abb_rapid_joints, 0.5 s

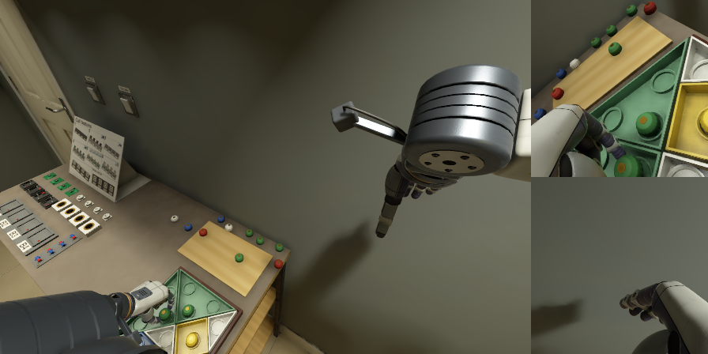R joints 115 20 -91 114 -101 93 -82, 469 5 467, 0 0 -100, 100 -9 0, 96, tips 15 -12 123, 21 106 124, 4 106 125, -13 107 122, -28 104 102. L joints -52 14 36 121 55 -47 -32, 213 431 49, 0 0 -100, -100 2 0, 13, tips 15 -28 124, 16 -67 125, 7 -45 63, -10 -43 56, -22 -41 51. Torso joints 827. Base. Camera 123 44 750, 67 40 -62, 51 -86 0
T_ROB_R: MoveAbsJ [115.3,19.9,-90.6,114.0,-101.5,93.3,-81.9], vmax, fine, tool0;
T_ROB_R: g_MoveTo 96.0;
T_ROB_R: Set_thumb [14.9,-12.0,123.1];
T_ROB_R: Set_index [21.1,105.6,124.2];
T_ROB_R: Set_middle [3.9,106.3,125.3];
T_ROB_R: Set_ring [-12.5,106.7,121.6];
T_ROB_R: Set_little [-28.1,104.4,102.2];
T_ROB_L: MoveAbsJ [-52.0,14.4,36.2,120.6,55.2,-47.3,-31.6], vmax, fine, tool0;
T_ROB_L: g_MoveTo 13.3;
T_ROB_L: Set_thumb [15.2,-27.7,124.2];
T_ROB_L: Set_index [15.8,-67.4,125.5];
T_ROB_L: Set_middle [6.8,-44.6,62.7];
T_ROB_L: Set_ring [-9.9,-42.9,56.0];
T_ROB_L: Set_little [-21.6,-41.5,50.8];
Set_torso [826.7];
Set_base [0.0,0.0,0.0];

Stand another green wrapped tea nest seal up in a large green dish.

T_ROB_L: MoveAbsJ [-51.3,13.9,35.0,118.6,54.8,-45.8,-32.6], vmax, fine, tool0;
T_ROB_L: g_MoveTo 0.0;
T_ROB_L: Set_thumb [15.8,-39.9,121.1];
T_ROB_L: Set_index [17.1,-54.8,121.8];
T_ROB_L: Set_middle [6.8,-44.1,63.1];
T_ROB_L: Set_ring [-10.3,-42.6,56.1];
T_ROB_L: Set_little [-20.9,-40.7,51.5];
Set_base [-0.1,0.0,0.0];
